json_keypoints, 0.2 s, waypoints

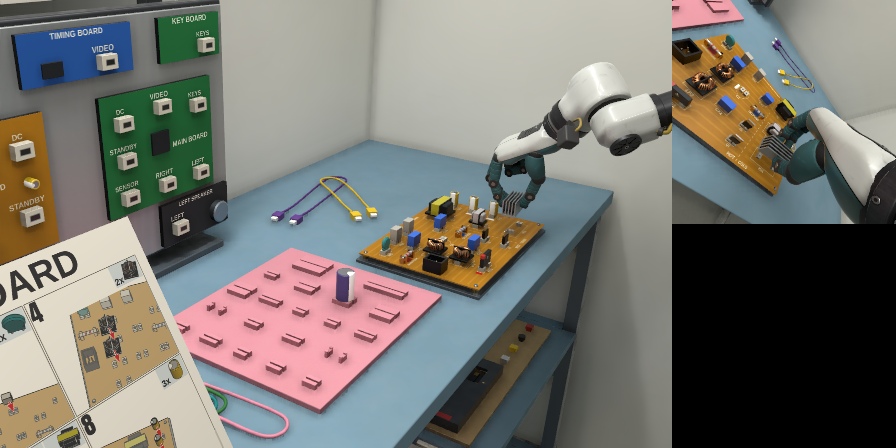R 335 -530 77, -5 -20 -98, 96 -28 0, 17, tips 15 31 124, 24 63 125, 6 63 125, -10 42 56, -22 42 51. Base. Camera 420 589 489, 17 -90 -40, -98 -20 3
{"arm": {"points": [341.8, -506.7, 194.9, 317.7, -525.2, 77.4, 352.8, -535.4, 77.5], "thumb": [15.4, 31.2, 123.8], "index": [23.9, 62.8, 125.1], "middle": [6.5, 62.7, 125.2], "ring": [-9.9, 42.2, 56.2], "little": [-21.7, 41.6, 51.1]}, "base": [0.0, 0.0, 0.000]}

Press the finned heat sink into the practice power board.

{"arm": {"points": [335.0, -519.6, 176.9, 315.6, -539.2, 59.6, 336.0, -547.1, 59.6], "thumb": [17.0, 49.0, 117.4], "index": [22.4, 54.3, 122.9], "middle": [6.0, 53.5, 121.4], "ring": [-10.0, 42.5, 55.9], "little": [-21.1, 40.7, 51.6]}, "base": [-0.1, -0.1, 0.000]}
